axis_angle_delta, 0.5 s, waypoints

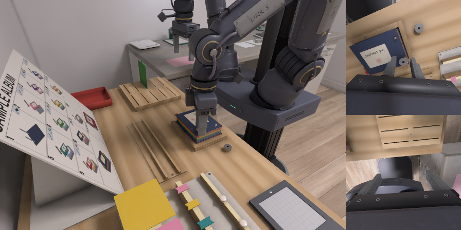R 308 -129 162, 0 0 -100, 0 -100 0, 110. L 448 211 65, 0 0 -100, 41 91 0, 34. Base. Camera 722 581 413, -37 -74 -56, -89 46 -2

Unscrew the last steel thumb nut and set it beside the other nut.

right position: 0.0 -0.1 0.1; rotation: -0.18 -0.98 0.02 0.1
left position: 0.0 0.0 -0.1; rotation: 0.00 0.00 -1.00 63.5
base: 0.0 0.0 0.0
